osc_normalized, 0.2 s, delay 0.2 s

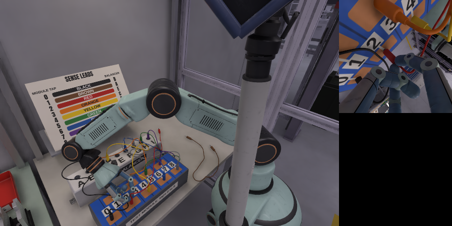R 206 401 129, -70 -31 -65, -59 -27 76, 14, tips 0 27 99, 9 3 142, -9 3 142. Base. Camera -166 573 742, 61 -58 -54, -68 -73 3

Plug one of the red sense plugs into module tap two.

[-0.003, 0.001, -0.021, 0.000, 0.000, 0.000, 0.99, 0.000, 0.003, 0.006, 0.000, 0.000, 0.000, 0.000, 0.000, 0.000, 0.000, 0.000, 0.000]
